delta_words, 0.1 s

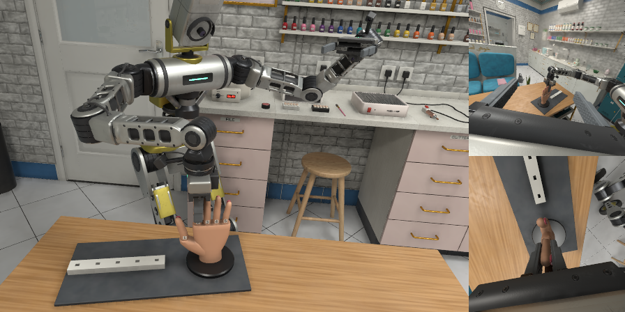R -59 491 667, 0 100 0, -15 0 99, 16. L 329 153 1034, -64 7 -76, -76 7 65, 110. Base. Camera 651, 3 45 89, 100 -6 0

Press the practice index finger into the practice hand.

R up 1 tipaway 0 close 16 L right 0 B500500500
